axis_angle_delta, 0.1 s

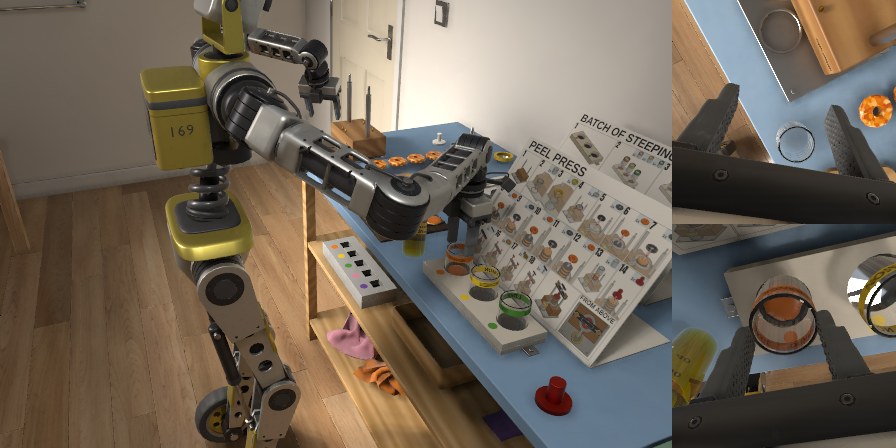R 448 -299 89, 0 0 -100, 4 -100 0, 52. L 383 367 170, 26 32 -91, 78 -62 0, 72. Base. Camera -163 -1164 716, 31 81 -49, 93 -35 0

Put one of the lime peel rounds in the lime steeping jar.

right position: 0.0 0.0 0.0; rotation: 0.06 -0.03 -1.00 0.1
base: 0.0 0.0 0.0
